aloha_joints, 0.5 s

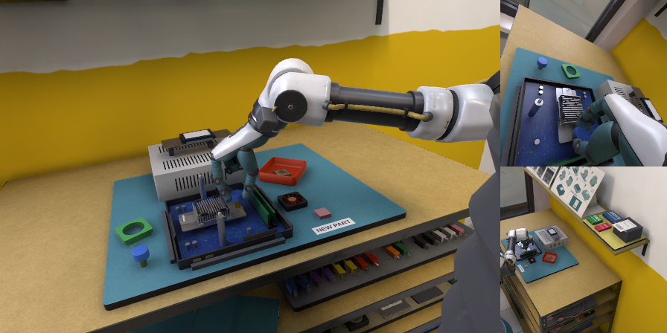R joints -8 29 109 23 -62 10, 417 -357 68, 0 0 -100, 100 1 0, 16, tips 14 29 124, 24 60 126, 6 61 125, -10 41 56, -22 42 51. Torso joints 455. Base. Camera 233 118 356, 28 -86 -42, -96 -27 -7
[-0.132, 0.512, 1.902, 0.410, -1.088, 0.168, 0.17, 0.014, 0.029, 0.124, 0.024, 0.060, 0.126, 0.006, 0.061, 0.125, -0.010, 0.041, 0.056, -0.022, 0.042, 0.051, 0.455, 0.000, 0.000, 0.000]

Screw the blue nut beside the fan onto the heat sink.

[0.045, 0.121, 1.728, -0.445, -1.447, 1.050, 0.02, 0.018, 0.049, 0.118, 0.022, 0.047, 0.122, 0.006, 0.051, 0.121, -0.010, 0.043, 0.056, -0.021, 0.041, 0.051, 0.455, 0.000, 0.000, 0.000]
